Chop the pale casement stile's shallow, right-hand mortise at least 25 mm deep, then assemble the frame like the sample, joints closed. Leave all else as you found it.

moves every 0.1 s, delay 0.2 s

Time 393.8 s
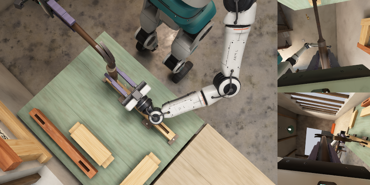C577 R446683348572490431505599491034e423686465 L471729320429482568431499427034e585719302

R505450500489499489500e500504496
R497518501503499503500e501502502
R486597501519500520500e501498505
R480635505527501528500e500499501
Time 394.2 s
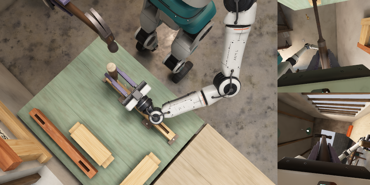C577 R449666347570475433516597481034e423685464 L471729321429482568431499427034e585719302

R488578505515500514500e501502501
R499499500500501498500e501500503
R501452495501501497500e498485504
R499428494502500498500e495476498
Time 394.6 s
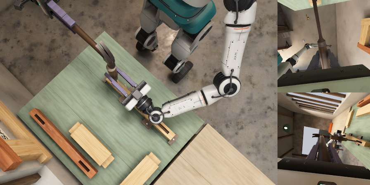C577 R444695349573499431498600497036e423686464 L471729321429482568431499427034e585718302

R500442498499500498500e497483499 L501506500
R500479500499500498500e499495499
Re500502499 L500505500
hold
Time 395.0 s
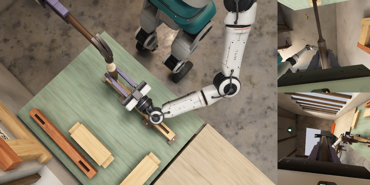C577 R444675347572500431500600500034e422679464 L471729321429482568431499427034e585719302

hold
hold
hold
R512464497483500484500
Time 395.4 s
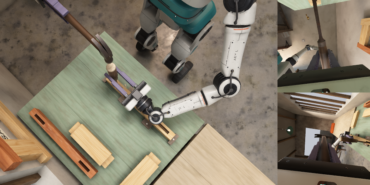C577 R444674347572500431500600500034e422679464 L471729321429482568431499427034e585719302

R520439497471501474500
R511468500
R498526501502500502500
R487595503520500521500
